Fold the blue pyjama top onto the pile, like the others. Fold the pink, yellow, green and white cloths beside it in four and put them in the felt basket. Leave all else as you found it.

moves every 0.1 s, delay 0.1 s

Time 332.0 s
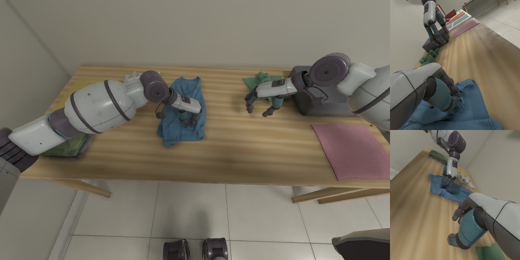C557 R565621353500600500409500542040t521528653i530588654m505589654e664563260 L494640352500600500404500473000t520454654i532438655m506439655e371590289 E495557

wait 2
Lt504474490i497516493m501507496
Lt502492496i498499499m500493499
L500499500t501513499i499480500m500475502
Lt502521500i500474500m500473500
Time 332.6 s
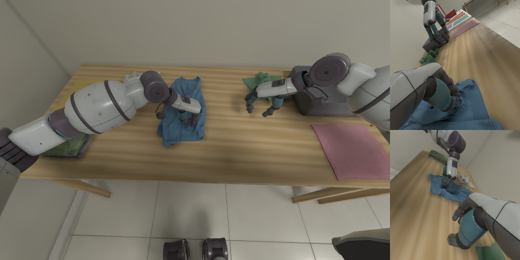C557 R565621353500600500409500542040t521528653i530588654m505589654e664563261 L494640351500600500404500473000t520453653i530435655m506435654e371590289 E495557

Lt502525501i500474499m500478500
Lt500513501i500486500m500491499
Lt500504500i500496500
Lt500499500
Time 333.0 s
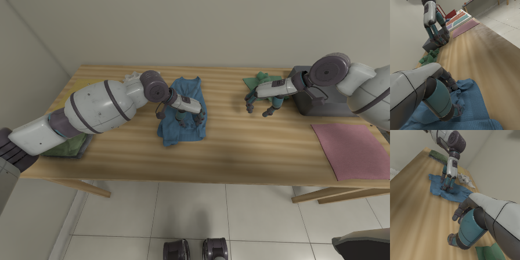C557 R565621353500600500409500542040t521528653i530588654m505589654e664563260 L494639351500600500404500473046t522476653i530408655m506410655e371590289 E495557

hold
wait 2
L499499500
hold
L499499500
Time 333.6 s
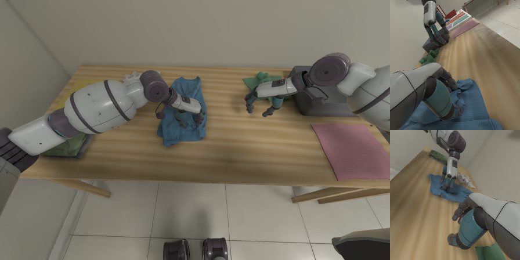C557 R565621353500600500409500542040t521528653i530588654m505589654e664563260 L494639351500600500404500473045t522474653i530409655m506410655e371590289 E495557

L499499500
L499498500
L499498500
L499499499
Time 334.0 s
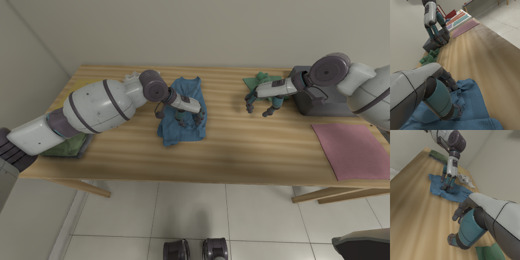C557 R565621353500600500409500542040t521528653i530588654m505589654e664563260 L493639351500600500404500473045t522474653i530409655m506410655e370590289 E495557

L499499499
L499499500
hold
hold
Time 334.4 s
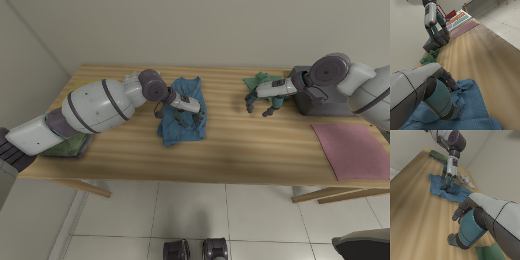C557 R565621353500600500409500542040t521528653i530588654m505589654e664563260 L493638351500600500404500473045t522474653i530409655m506410655e370589289 E495557

hold
L499489500
L497477499
L493471499500501500500
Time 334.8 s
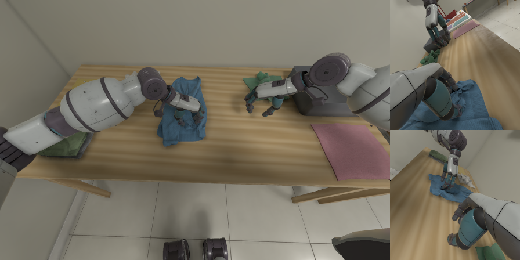C557 R565621353500600500409500542040t521528653i530588654m505589654e664563260 L493635351500600500404500473045t522474653i530409655m506410655e370589289 E495557

L488473499500502500500
L479479498500504500500e484483494
L469486495499505500500
L459490494499505500500
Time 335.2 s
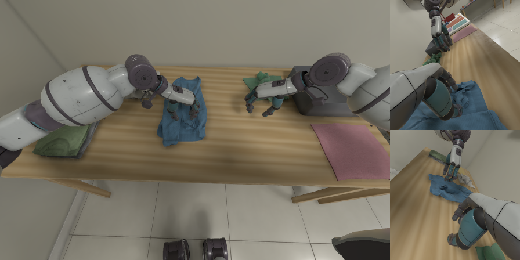C557 R565621353500600500409500542040t521528653i530588654m505589654e664563260 L486625350500600501403500477045t522474653i530409655m506410655e365583288 E495557

L452492492499506500500
L448494492500506500500
L446496492500506500500
L447498492499505500500e474483468
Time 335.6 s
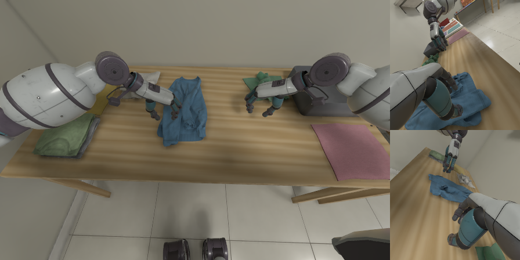C557 R565621353500600500409500542040t521528653i530588654m505589654e664563260 L466621347500600501401500485045t522474653i530409655m506410655e354577277 E495557

L449499492499505500500e478483471
L452501494499505501500e481486473
L454505494499505501500e484489474
L455508494499505500500e486490475
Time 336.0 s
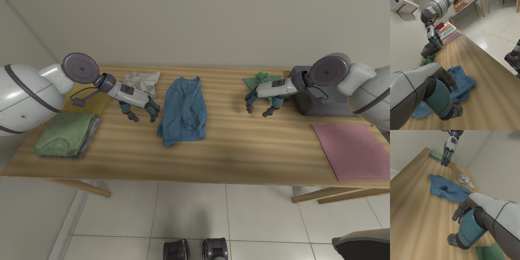C557 R565621353500600500409500542040t521528653i530588654m505589654e664563260 L444621344500600501400500493045t522474653i530409655m506410655e344570263 E495557

L457510494499504500500
L465510495499503501500
L475508497500502501500
L487505498
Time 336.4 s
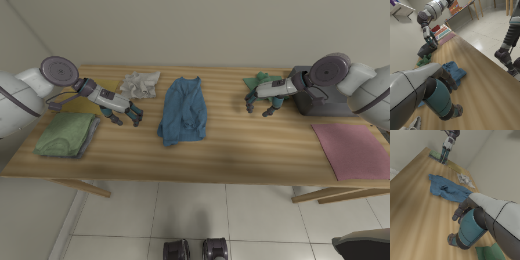C557 R565621353500600500409500542040t521528653i530588654m505589654e664563261 L428625341500600501400500498045t522474653i530409655m506410655e339567253 E495557

hold
hold
hold
hold
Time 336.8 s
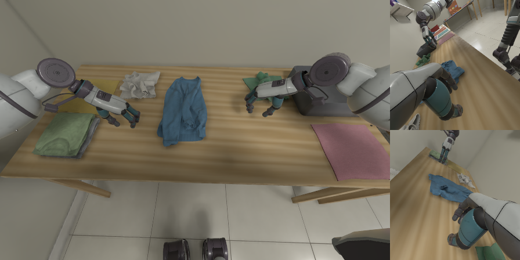C557 R565621353500600500409500542040t521528653i530588654m505589654e664563260 L426626341500600501400500499045t522474653i530409655m506410655e338566251 E495557

R491499497500502500500t500498500i500502500m500501500
R480499494500504500500m500502500
R469499490500506500500
R460498488500507500500
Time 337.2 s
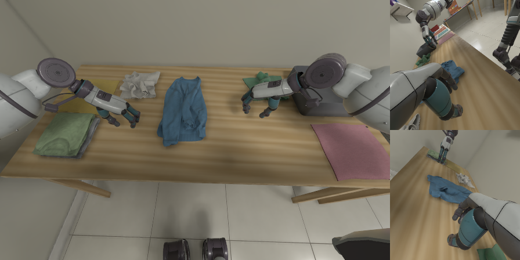C557 R559621351500600500411500545043t521526653i530590654m505590654e664565261 L426626341500600501400500499045t522474653i530409655m506410655e338566252 E495557

R456498487500508500500e488518517
R456498487500508500500e486520519
R457499487500508500500 L500500500500501500500
R456500488500508501500
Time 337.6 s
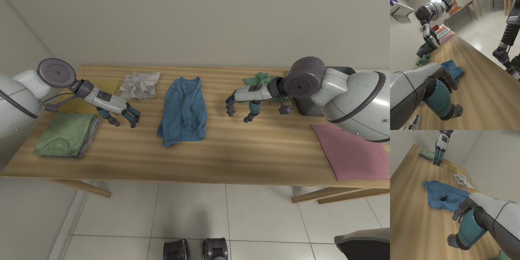C557 R541620346501600500417501556044t521526653i530590654m505591654e659573268 L426626341500600501400500499045t522474653i530409655m506410655e338566252 E495557

R456500488500508501500
R457500488500508500500
R457499489500508500500
R456500489501508500500
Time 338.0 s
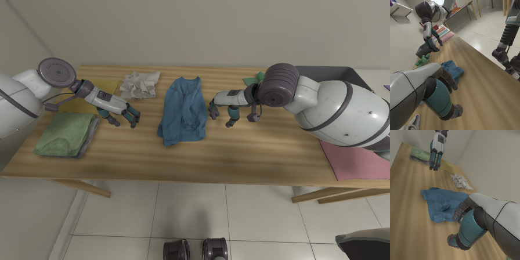C557 R523620340500600499425500566044t521526653i530590654m505591654e648585278 L426626341500600501400500500045t522474653i530409655m506410655e338566252 E495557

R455501489503510502500
R452503488506511503500e460536519
R449506487507511504500
R446508487508512504500
